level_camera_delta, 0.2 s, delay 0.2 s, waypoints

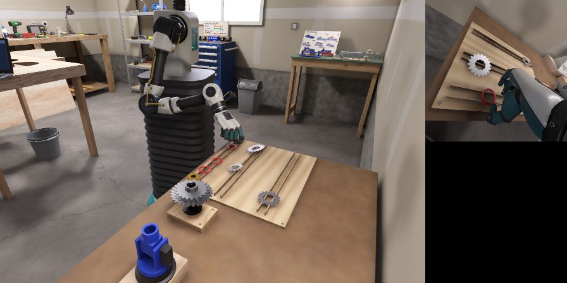R 80 476 951, 1 100 -1, 64 -1 -77, 30, tips 16 16 107, 16 78 107, 6 44 75, -10 40 66, -21 39 60. Base. Camera 1300, 0 44 90, 100 0 0

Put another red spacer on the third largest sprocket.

R502503506501499500501t501500500i500500500m500500500r500500500l501500500 B500500500
